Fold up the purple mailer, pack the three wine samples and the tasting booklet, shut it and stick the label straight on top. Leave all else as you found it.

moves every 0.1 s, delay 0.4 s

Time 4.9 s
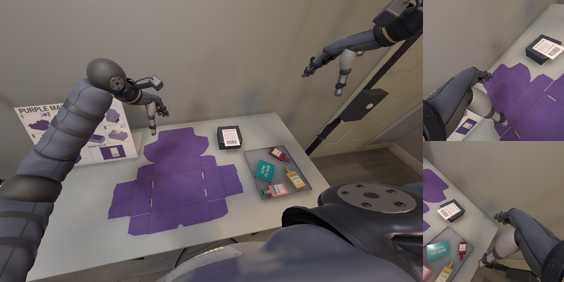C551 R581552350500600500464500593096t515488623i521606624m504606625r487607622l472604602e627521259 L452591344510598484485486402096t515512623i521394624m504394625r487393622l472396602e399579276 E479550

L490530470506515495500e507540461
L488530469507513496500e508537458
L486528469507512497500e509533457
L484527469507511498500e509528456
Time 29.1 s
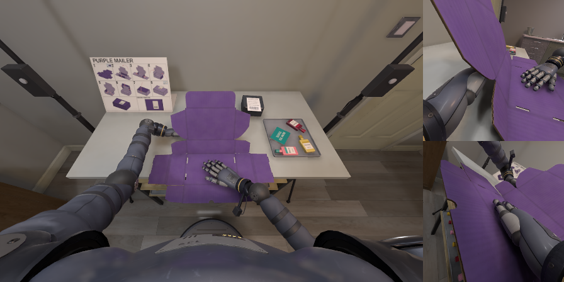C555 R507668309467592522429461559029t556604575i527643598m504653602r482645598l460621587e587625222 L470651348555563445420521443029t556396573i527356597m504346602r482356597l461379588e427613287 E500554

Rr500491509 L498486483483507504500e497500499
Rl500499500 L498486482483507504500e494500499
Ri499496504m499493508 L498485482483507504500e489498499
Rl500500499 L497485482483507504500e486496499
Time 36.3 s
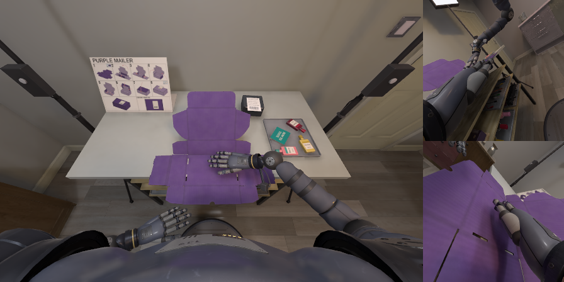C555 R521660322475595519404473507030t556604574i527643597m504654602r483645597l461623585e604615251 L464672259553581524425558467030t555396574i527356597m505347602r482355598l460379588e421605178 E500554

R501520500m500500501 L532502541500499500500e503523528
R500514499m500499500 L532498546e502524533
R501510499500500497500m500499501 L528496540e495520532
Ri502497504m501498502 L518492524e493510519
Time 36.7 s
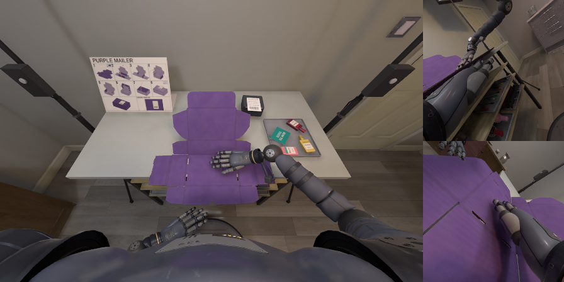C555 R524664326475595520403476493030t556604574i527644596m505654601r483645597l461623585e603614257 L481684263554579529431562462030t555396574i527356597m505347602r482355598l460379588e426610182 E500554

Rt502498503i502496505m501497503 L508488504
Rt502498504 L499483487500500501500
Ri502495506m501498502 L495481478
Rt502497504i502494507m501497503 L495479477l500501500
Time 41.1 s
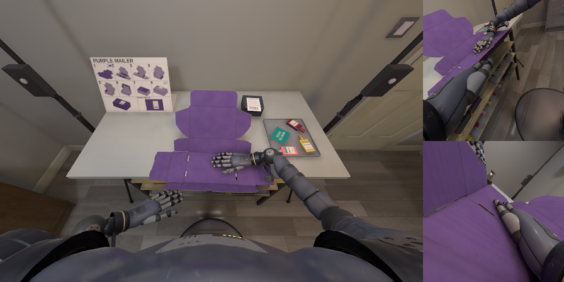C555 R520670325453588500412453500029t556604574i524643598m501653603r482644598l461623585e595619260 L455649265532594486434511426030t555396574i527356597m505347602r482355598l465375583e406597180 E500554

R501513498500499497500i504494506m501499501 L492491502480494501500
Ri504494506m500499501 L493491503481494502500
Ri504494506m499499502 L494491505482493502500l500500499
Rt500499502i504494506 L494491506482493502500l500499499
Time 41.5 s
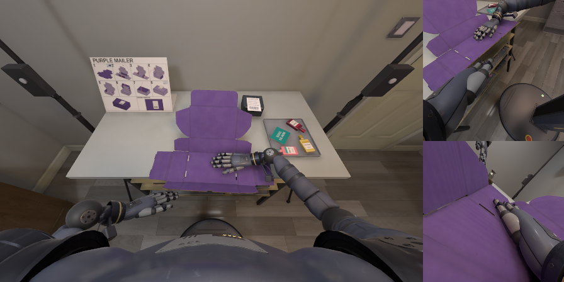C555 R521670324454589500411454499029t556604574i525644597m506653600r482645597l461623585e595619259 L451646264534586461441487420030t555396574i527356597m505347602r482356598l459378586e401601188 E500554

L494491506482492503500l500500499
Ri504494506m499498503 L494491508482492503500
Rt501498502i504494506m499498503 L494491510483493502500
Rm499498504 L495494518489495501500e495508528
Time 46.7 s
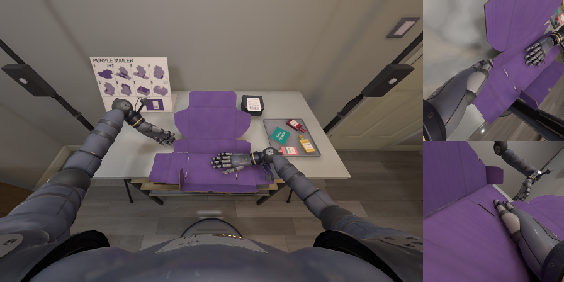C555 R520670324454589499411454498030t555604574i527643597m505653602r483645597l461623585e595619260 L444633334541544420460430441030t555396574i527356597m505347602r482355598l460377585e397601281 E500554

Ri499495505 L522504468511497500500
Ri499496504 L530502474512497500500i501501500
Rt500499502m500496505 L535499482512497500500
L536497494510497499500i501502502
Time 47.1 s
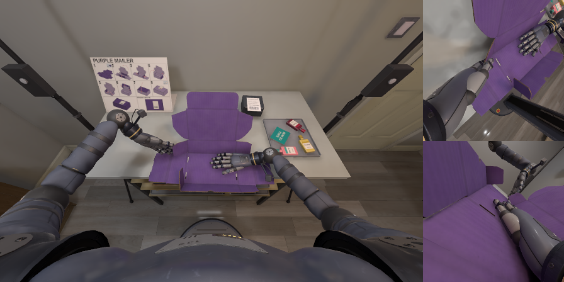C555 R521670324454589499411454498029t555604574i526644597m504654601r482645597l461623585e595619260 L446634318540549422459433437030t555396574i526355596m505347602r482355598l460377585e388601269 E500554

Ri498496505 L535497504508497499500
Rt501499502 L532501511506498499500
L530506514504498500500
Ri499496504 L527512515503498500500
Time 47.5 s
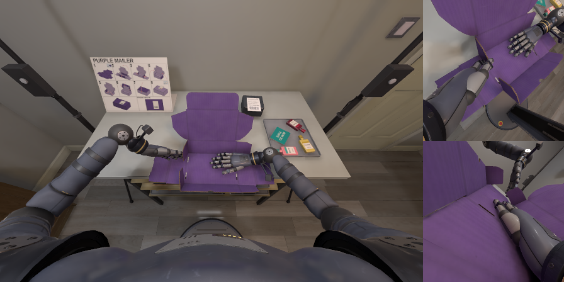C555 R521670324454589499411454498030t555604575i527643597m505653602r483645597l461623585e595619260 L459635309543562434463446425030t555396574i526356595m505347602r482355598l460377585e384603257 E500554

Rt502498501i500497503 L523516514503499500500
Rt501498502r500498503 L514511509i500499499
Rt501499502i500496504 L504503501
L494494481499504500500m500499499
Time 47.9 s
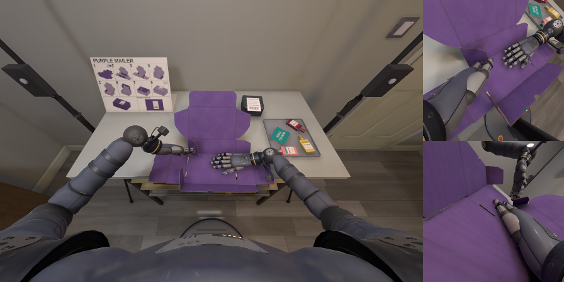C555 R521670324454589499411454498030t556604574i526644597m504653602r482645597l461623585e595619260 L472636313546567441466452419029t555396574i527357597m504347602r482355598l460377585e390608260 E500554

Rr500496504 L487486463499508500500
Rr500495505 L485484462501510500500m500499499
Rr500496504 L486486471504511500500m500501500
Rt500499502r500499501 L487489485509511501500m500501500
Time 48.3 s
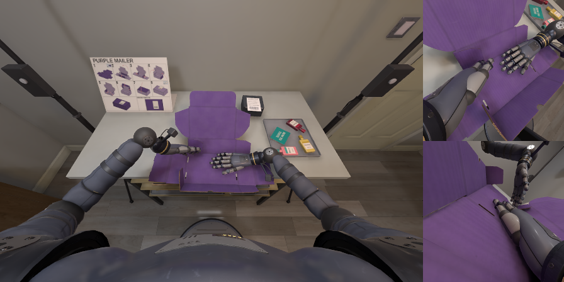C555 R520670324454589499411454498030t556604574i527643597m504654602r482645597l461623585e595619260 L477639314546568443466454418029t555396574i527357597m505347603r482355598l460377585e395611262 E500554

Rr500498502 L487492497513511501500
Rr500498502 L487494503515512501500
Rt500499502r500498502 L487494504515512501500
Rt501499502 L487494506516511501500e492494490
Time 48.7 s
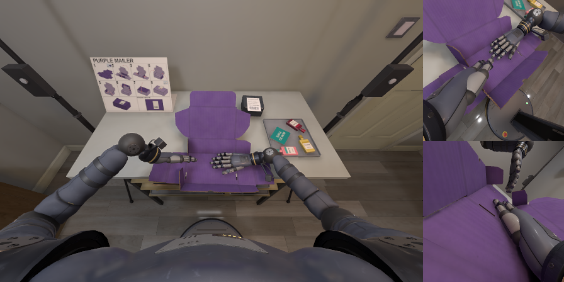C555 R521670324454589499411454498030t556604574i527643597m504653602r482645598l461623585e595619260 L470633299537571440454458422029t555396574i527357597m504347602r482355598l460377585e386606255 E500554

L487494507516511500500e493494489
L486495507515510500500
Rt500499502 L484498506515509501500
L479506502515507501500
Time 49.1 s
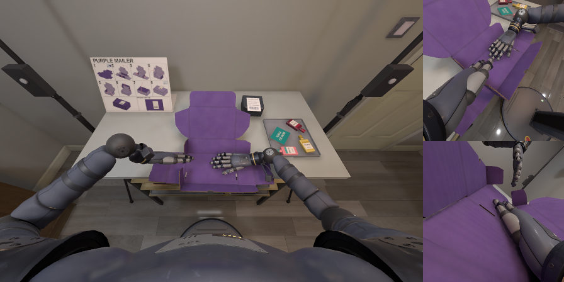C555 R520670324454589499411454499030t556604574i526643597m504653602r482645597l461623585e595619260 L464630300526584452441475423029t555396574i527356597m504347602r482355598l460377585e380601252 E500554

Rt500499502 L474515498515505501500
Rt501499502 L469523494515502501500
Ri500496505 L466527493515500501500e482460462
L466528492514500500500e486461468
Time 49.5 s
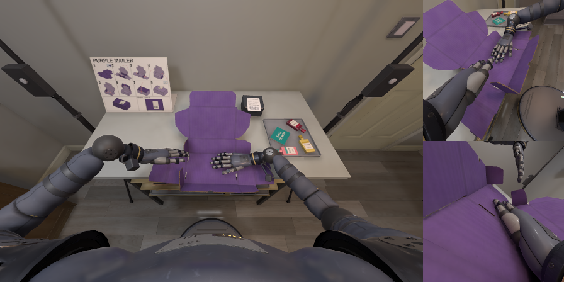C555 R520670324454589499411454498030t556604574i527643597m504653602r482645597l461623585e595619260 L457629303520594470431492428029t555396574i527356597m504347602r482355598l460377585e376596246 E500554

L469527493513500500500
Ri500496504r500498502 L479518496509500501500
Ri500497504
L499502501
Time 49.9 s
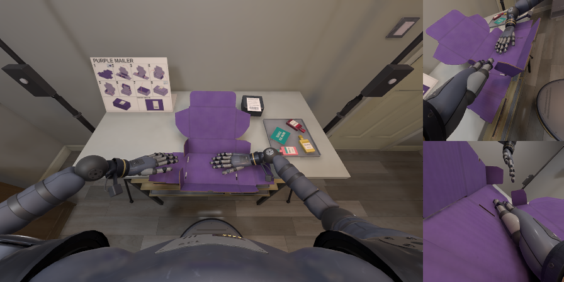C555 R521670324454589499411454499030t556604574i527643597m504653602r482645597l461623585e595619260 L444639301518598492429507430029t555396574i527356597m504347602r482355598l460377585e368582231 E500554

L501501501
Rt500499502i499493507r500498503
Ri499496504
Ri499493506m500495504
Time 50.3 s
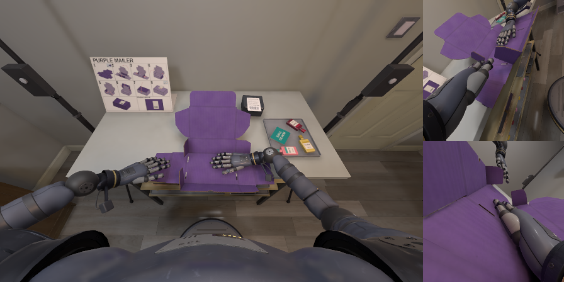C555 R521670324454589499411454498030t556604574i527644597m505654602r483645597l461623585e595619260 L436644299517598503429514432029t555396574i527356597m504347602r482355598l460377585e365572224 E500554

Ri500496503r500498502 L501500500
Rt501499501
Ri500496504m500494506 L501501501
Ri500495505m500495505
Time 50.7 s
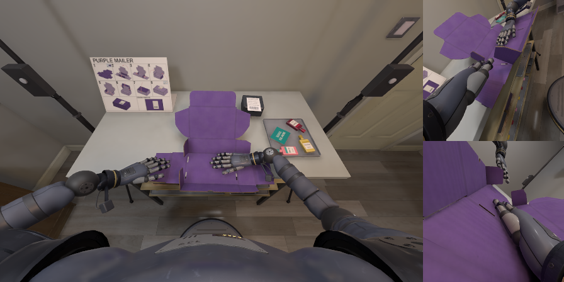C555 R520670324454589499411454499030t556604575i526643597m504653602r482645598l461623585e595619260 L436644299517598502429514431029t555396574i527356597m504347602r482355598l460377585e365572224 E500554

hold
L501504494501499500500e504505488
L502512476504497499500e514514460
Rt500499502 L502519461506494499500
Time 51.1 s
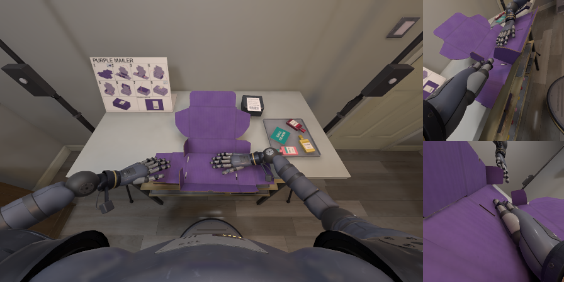C555 R520670324454589499411454499029t556604574i526643596m504653601r482645597l461623585e595619260 L437644299517598502428514432029t555396574i527356597m504347602r482355598l460377585e365572224 E500554

L501522453507493500500
Rm500496506 L502524452507493500500
Rt501498502 L504530459507493499500
Rm500495506 L506536469508492498500
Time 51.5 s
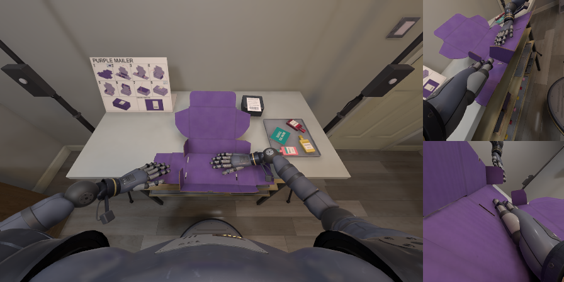C555 R520670324454589499411454498029t557604574i527643597m505653602r482645597l461623585e595619259 L437648292518598506431517430029t555396574i527356597m504347602r482355598l460377585e367575216 E500554

Rt500498501i501496506m500496505 L508544486508492497500
Rm500497504 L510548502507493496500
Rt500499501i500497504r500498502 L511538520505495496500
Rt505498501i499494506m499497503 L511522531503496497500
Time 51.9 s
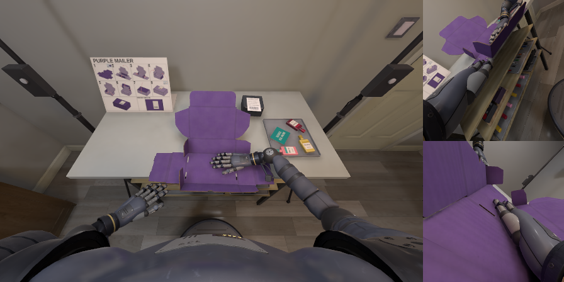C555 R520670324454589499411454499029t556604575i527643597m504653602r482645597l461623585e595619260 L438659274518596520439526425029t555396574i527356597m504347602r482355598l460377585e376574195 E500554

Rt506497502i499494507m499497504 L509502530
Rt504498502i499496504m499496505 L506486522
Ri499496504m499497503r499498502 L503476512
Rt501499501i499497503 L500474505500501500500
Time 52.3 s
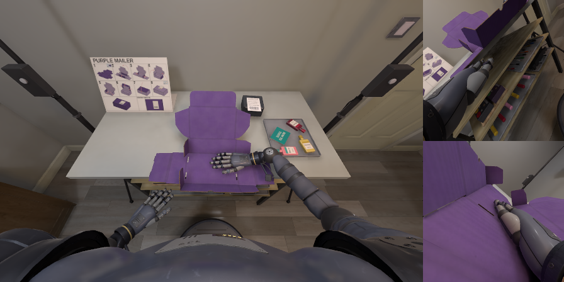C555 R521670324454589499411454499030t554604574i528644597m505654602r483645597l461623585e595619260 L443676277520593531448537423029t555396574i527356597m504347602r482355598l460377585e380586198 E500554

Rt499500501 L496476508501506499500m500501501
Ri500498502 L493480515502512498500
Rm500498501r500498502 L492484519502514498500m499498498
Ri501498501m501498501 L491488518501514499500m499496497e462459576
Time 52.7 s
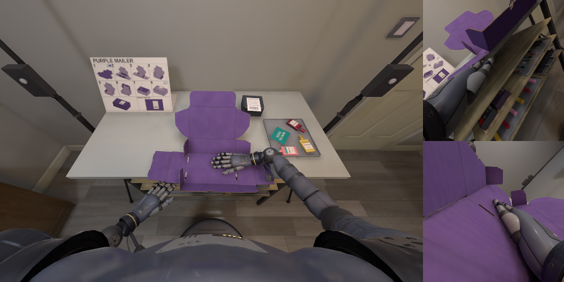C555 R520670324453588499412453499029t556603575i527643598m504653603r482644598l461623585e595619260 L445670284521593531449537422029t555396574i527356597m505349603r482355598l460377585e385593196 E500554

Rt500499501i501498501m501498501 L492489515501515499500m499496496e477465562
Ri502498501m502498500 L496490513501515499500i498499499m500495495e488475546
Ri502498500m502499499r501498502 L501492512500515499500i497499499e495486532
Ri502498499m502500498 L504493512500516499500m501493493e498493524
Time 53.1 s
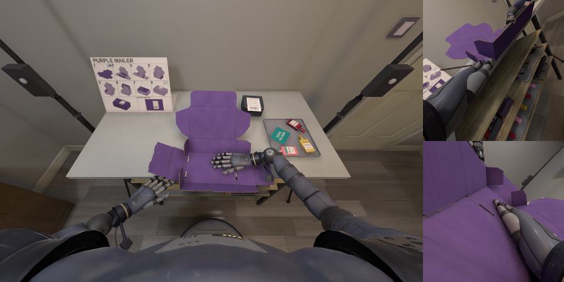C555 R521670324453588500412453499029t556604575i525643598m503653603r481644598l461623585e595619259 L443662289527592529438540433027t555396574i528357597m504351606r482355598l460377585e370580214 E500554

Rt500499501i502496502m502498499r502498503 L507493511500517499500i496499499e500498520
Rt500500501i502499499 L509494512500518499500e502503520
Rt499500501i502502497m501499500l500499501 L511493513499519499500i496500500m503494492
Rt500499501i501499501m501499501r501498503 L508496511499515500500m505493492
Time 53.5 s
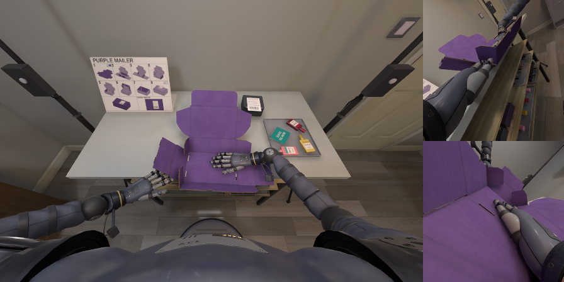C555 R521670324454589500411454499029t555604574i526644597m504653601r482644597l461623585e595619259 L441658294533591523424541449028t555396574i528357597m503350606r482355598l460377585e363569235 E500554

Rt501499502i501498503 L503500507500509499500i500501501m504494492
Ri499501501m500499502 L495504499501499498500i502500501m503494492
Rt501499502i499499502m500499503r501496505l499499502 L487509491501489497500m502495493
Rt501498502i498499502m499499503r501495505 L482512485501483497500m502497496
